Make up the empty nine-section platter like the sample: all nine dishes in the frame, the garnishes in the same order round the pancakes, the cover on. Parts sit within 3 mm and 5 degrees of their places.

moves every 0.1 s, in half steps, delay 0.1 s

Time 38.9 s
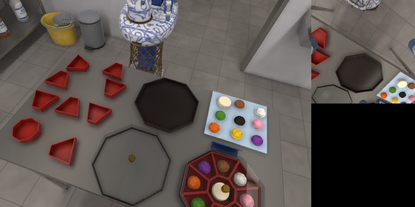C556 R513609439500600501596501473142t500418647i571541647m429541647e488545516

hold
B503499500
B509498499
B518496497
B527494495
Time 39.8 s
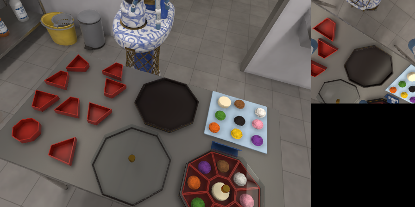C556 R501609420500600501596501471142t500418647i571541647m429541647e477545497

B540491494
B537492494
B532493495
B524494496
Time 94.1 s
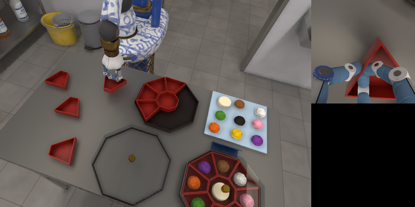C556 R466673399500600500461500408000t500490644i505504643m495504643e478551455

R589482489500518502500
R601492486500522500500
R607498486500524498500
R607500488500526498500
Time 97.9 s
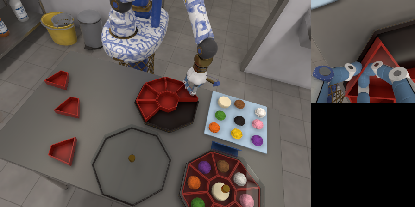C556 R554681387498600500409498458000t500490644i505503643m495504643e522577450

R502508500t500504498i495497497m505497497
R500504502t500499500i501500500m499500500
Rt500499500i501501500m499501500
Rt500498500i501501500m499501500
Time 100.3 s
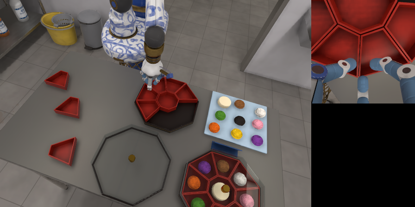C556 R502673390500600500407500464025t500479646i518510646m482510647e499559452

R393500506500504502500
R393500504502504502500
R393500504502506502500e469496488
R393500506500506500500e469498488
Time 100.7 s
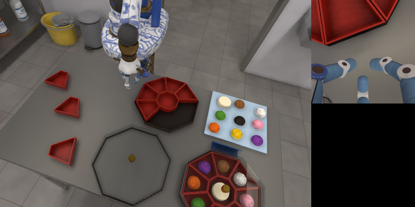C556 R476673391499600500405500468025t500479646i518510646m482510647e487555450

R395498506500504500500
R395498504500504502500
R393500504500504502500
R393500506500504502500
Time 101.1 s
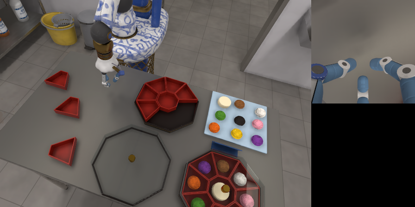C556 R453673392500600500404500471025t500479646i518510646m482510647e479555446

R393500506500504502500
R393500506500504502500
R393500506500504500500
R393498504500504500500
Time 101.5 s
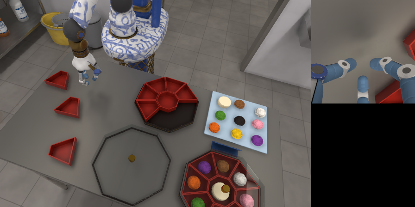C556 R433673393500600500404500473025t500479646i518510646m482510647e472557442

R395500506500504502500
R395502506500504502500
R395502506
R403506505500502500500e454528468
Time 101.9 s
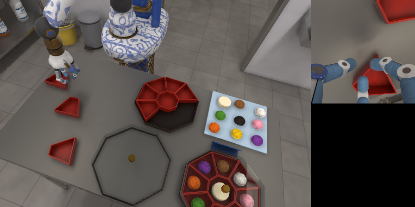C556 R407673394500600500403500476025t500479646i518510646m482510647e458562434

R417510504500504502500
R442514504
R464516503
R484510501500500500500
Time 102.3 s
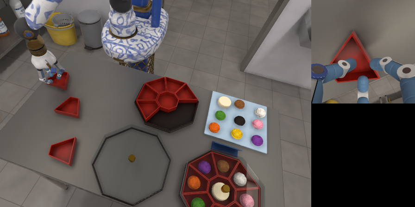C556 R393676395500600500402500478025t500479646i518510646m482510647e451568429

R496504500
hold
hold
hold
hold
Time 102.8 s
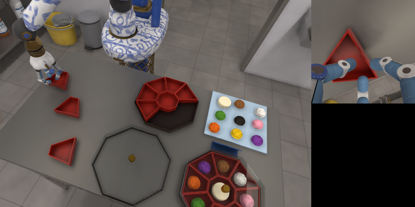C556 R392677395500600500402500478025t500479646i518510646m482510647e450568428

R502500500
hold
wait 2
R504508496
R509516493
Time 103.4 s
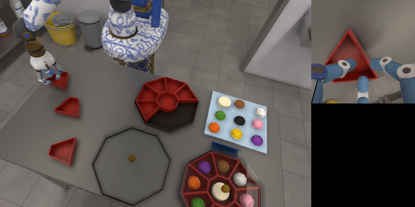C556 R393677395500600500402500478025t500479646i518510646m482510647e450568429

R509522493500502500500
R504524496t500502500i499499500m503499500
R502524500t500505500i497498500m504498500
R500522500t500504500m504498500
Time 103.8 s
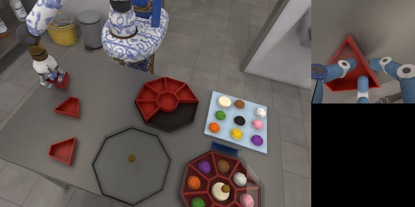C556 R394681394500600500402500479025t500480646i518510646m482510647e450570426

R500514500t500503499i496498499m504498498
Rt500509496i488493494m512493494
Rt500501499i499499499m502499499
Rt500505498i494497497m507496497
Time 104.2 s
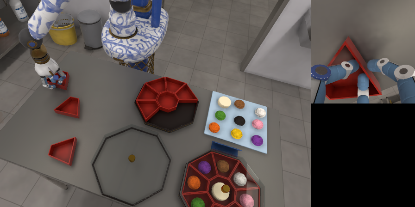C556 R394685394500600500402500479012t500486645i512507645m488507645e449571425

Rt500509496i488493493m512494493
Rt500517490i479488485m521489485
Rt500514492i481489486m518491487
Rt500513493i481489487
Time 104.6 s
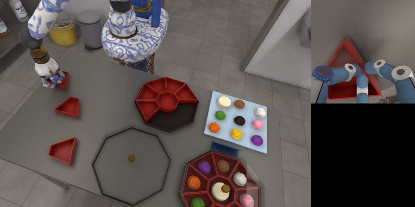C556 R394685394500600500402500479000t500492643i509505643m494502642e449571425

Rt500513493m517492488
hold
Ri481489486
R500496500
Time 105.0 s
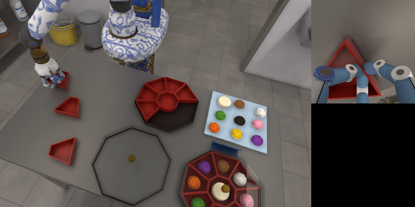C556 R394685394500600500402500479000t500492643i509505643m494502642e449571425

R500480500
R500462500
R506450498
R517444493
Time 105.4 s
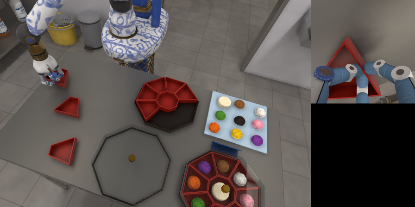C556 R395677393500600500402500479000t500492643i509505643m494502642e451568428

R541452483
R566466473
R587482463
R598494457500502500500
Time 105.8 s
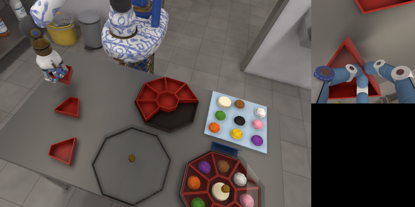C556 R408670388500600500402500479000t500492643i509505643m494502642e460563432

R600498458e556498500
R600498456
R600500456
R600500458
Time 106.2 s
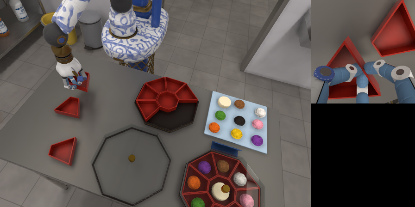C556 R430669378499600500402499480000t500492643i509505643m494502642e472563433

R600500458
R599500460500502498500
R600500458
R600500458
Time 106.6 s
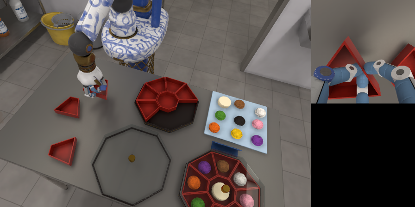C556 R452670369500600501402500481000t500492643i508505643m494502642e482565432

R600500458
R600500458e547526490
R599500460
R599500460500502500500
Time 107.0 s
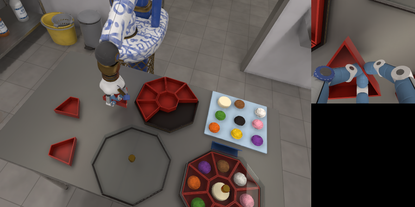C556 R471670361499600501402500481000t500492643i508505643m494502642e489569430

R600498458
R600500458
R600502458
R597502459
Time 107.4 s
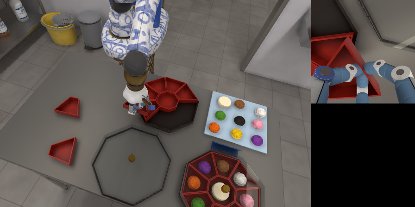C556 R493670352499600501402499482000t500492643i508505643m494502642e498576427

R591506463
R581510466500500498500
R558514476
R533518487
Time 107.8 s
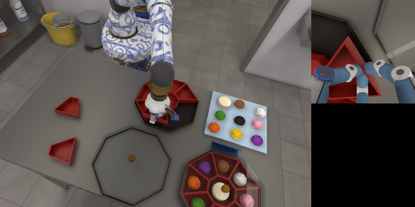C556 R513672343499600502402499482000t500492643i508505643m494502642e505589421

R515510493
hold
hold
hold
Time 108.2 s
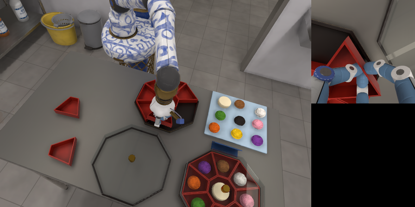C556 R515673342499600501402500482000t500492643i508505643m494502642e505591420

hold
hold
R500506500500500498500
R500514498500498496500
R498518498
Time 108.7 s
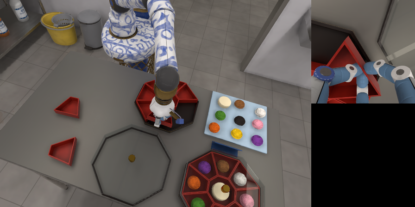C556 R515675342501600501402501481000t500492643i508505643m494502642e505592419

R498518500
R500516506
R499512510
R499510508
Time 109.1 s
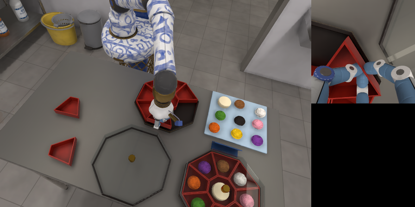C556 R514679343501600501402501481000t500492643i508505643m494502642e505592420

R500510506
R500512502
R500514500
R498514500
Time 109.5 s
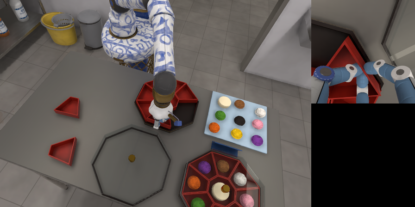C556 R514681344501600501402501481000t500492643i508505643m494502642e505592420

R498512500t500510494i485492490m513493491
R498508500t500503498i495497497m505498497
R500504498t500499500i501500500m499500500
Rt500499500i501500500m499501500
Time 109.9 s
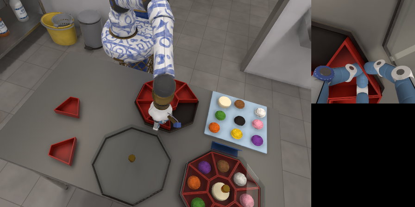C556 R514683344501600501402501481001t500492643i509505643m494502642e505593419

Rt500498500i501501500m499501500
Rt500498500i501501500m498501500
Rt500496500i503502500m497502500
Rt500496500i504502500m497503500
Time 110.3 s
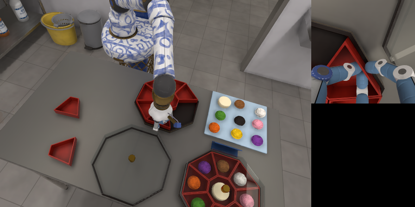C556 R514683344501600501402501481007t500488643i511506644m491503642e505594419

Rt500498500m498502500
R500496502i501500500
R500482502t500498501i501500501m497502501
R498468500t500496502i502501502m495503503e504490506
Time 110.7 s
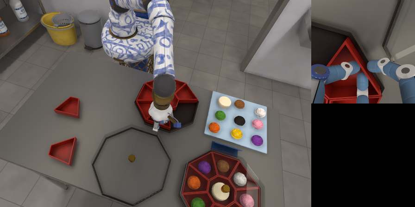C556 R514683344501600501402501481012t500486643i514508644m489505642e505593419

R494462500t500495502i503502502m494504503
R488464503t500495502i503502502m495504503
R463472505
R439480507500498500500
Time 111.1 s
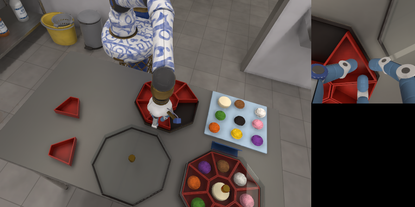C556 R510675344501600501402501481023t500480646i517510646m483510646e504588421

R417490510
R403496511500496502500i501501500
R399498512
R397498512500496502500
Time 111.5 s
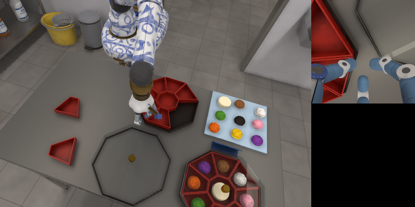C556 R490673346501600501402501479025t500480646i518510646m483510646e496582422

R397498512
R397500512500496500500
R397500512e460492493
R397500514500496502500
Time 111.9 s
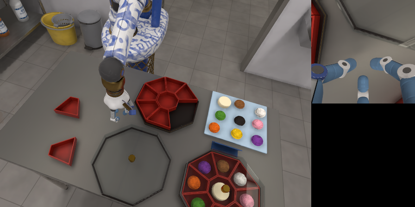C556 R471673349501600501403501476025t500480646i518510646m483510646e489578421

R397498512
R397498512500496502500
R397498512
R399500512500496502500
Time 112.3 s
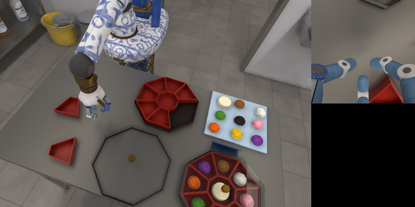C556 R445673352501600500404501473025t500480646i518510646m483510646e476577419

R397500512
R399502512500498502500
R407506513500498500500
R419510512500496500500
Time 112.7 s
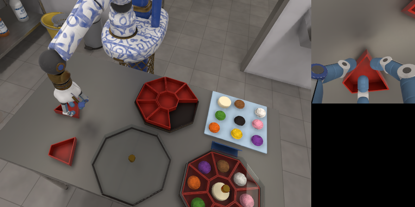C556 R424674354500600500404500471025t500480646i518511646m483510646e465579417

R443516508
R468516504
R486510501
hold
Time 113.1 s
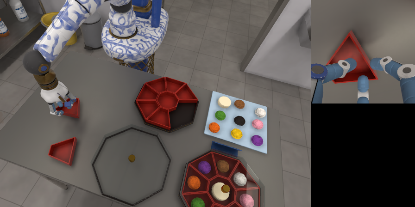C556 R415677355500600500405500470025t500480646i518511646m483510646e459582415

hold
hold
R504508498
R506518496500502500500
R506524498
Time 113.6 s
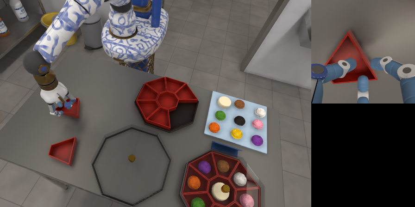C556 R415677355500600500405500470025t500480646i518511646m483510646e459582415

R504524500t500502500i498499500m502499500
R502524500t500504500i496498500m504498500e507514490
R500522498t500504500
R500512498t500502499i497498499m503498499
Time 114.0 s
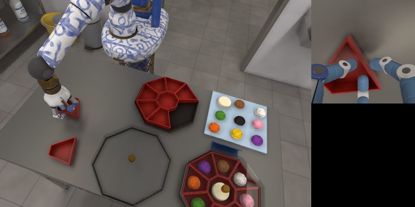C556 R416683355500600500404500471022t500481646i517510646m484509646e460584413

Rt500509496i488493494m511493494
Rt500502499i497498499m503498499
Rt500506498i492495496m508496496
Rt500509495i487493492m512494492
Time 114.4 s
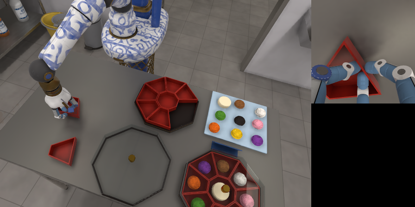C556 R416684355500600500404500471007t500488644i510506644m491505644e460585412

Rt500516491i480488485m520489486
Ri481489486m517491488
Rt500513493i481489486m517493489
hold
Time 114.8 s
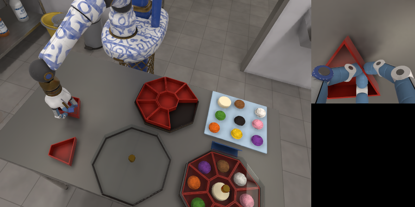C556 R416684355500600500404500471000t500492643i508504643m494501641e460585412

R500496500m517492489
R500482500
R500464500m517492488
R506450500t500513492i480489486
R514444501500498500500
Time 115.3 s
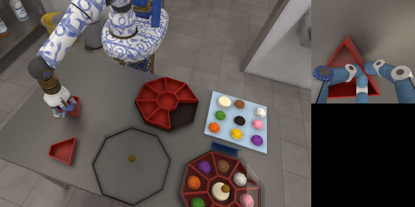C556 R416679355500600500404500471000t500492643i508504643m494501642e461582414

R538452497500494500500
R567464495502490500500
R589480493502488500500
R599492492500486500500
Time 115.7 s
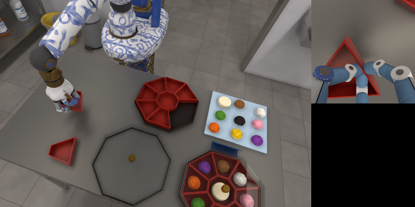C556 R425670354500600500406500467000t500492643i508504643m494501642e466578418

R603496490500486500500
R605498490502484500500
R605500490502484498500
R603500492500484498500
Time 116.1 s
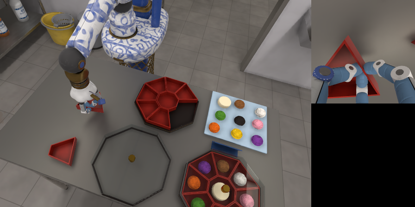C556 R447669352499600500410500456000t500492643i508504643m494501642e476575421

R603500492500482498500e547502510
R603500492500482500500
R603500490500482500500
R603500490500482498500
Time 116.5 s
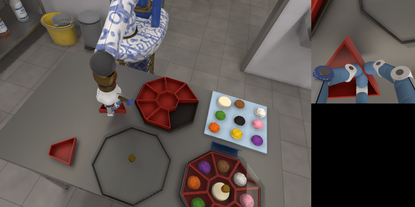C556 R470670350500600501416500445000t500492643i508504643m494501642e486575423

R603500490500482498500
R603500492500484500500
R603500492500484500500
R603500492500482498500
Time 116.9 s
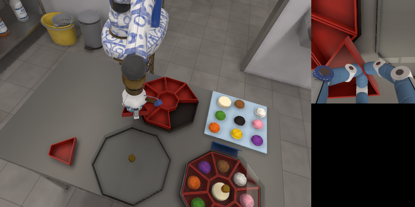C556 R495670348499600501425500433000t500492643i508504643m494501642e496579424

R603500492500482498500
R603500490500484500500
R603502492500486500500
R601504492500486498500
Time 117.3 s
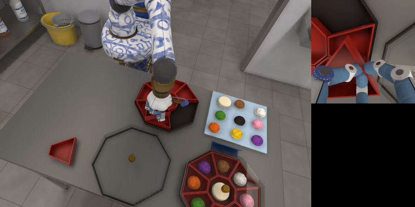C556 R515670346499600501434500425000t500492643i508504643m494501642e502585422

R593506493500488498500
R581510494500490498500
R559514494500492498500
R534516497
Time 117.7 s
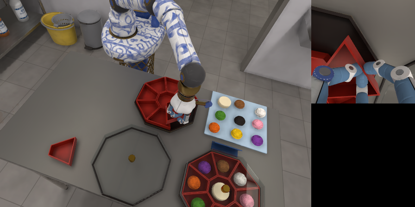C556 R535671344499600502441501419000t500492643i508504643m494501642e508596419

R514510499500498500500
hold
hold
hold
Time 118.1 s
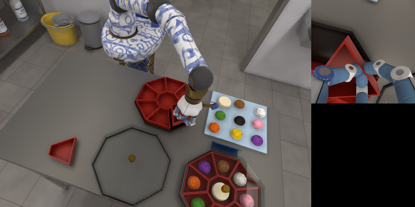C556 R540673344499600502443501418000t500492643i508504643m494501642e510601418

R500500500
hold
R498506498500496500500
R498512496500492500500
R498516498
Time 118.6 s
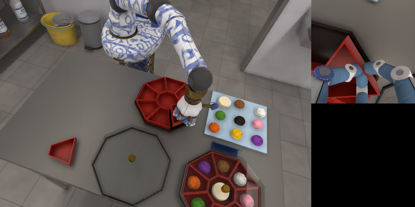C556 R540675344499600502445501416000t500492643i508504643m494501642e509602417

R498516500
R496514504
R493514508
R493512508
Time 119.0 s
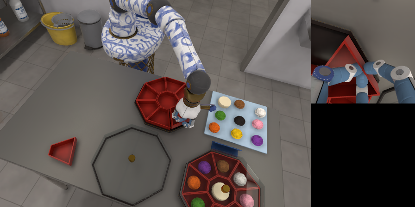C556 R539678344499600502446501416000t500492643i508504643m494501642e510602417

R496510504
R498510500
R498512500
R500514500
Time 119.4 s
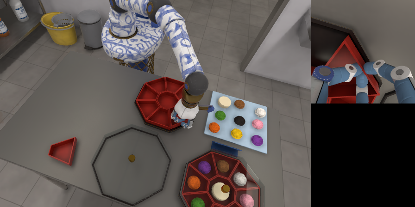C556 R538681345499600502446501416000t500492643i508504643m494501642e510601418

R500512498t500510494i485491490m513494491
R500508498t500504498i495497497m505498497
R500504500t500499500i501500500m499500500
Rt500499500i501501500m499501500
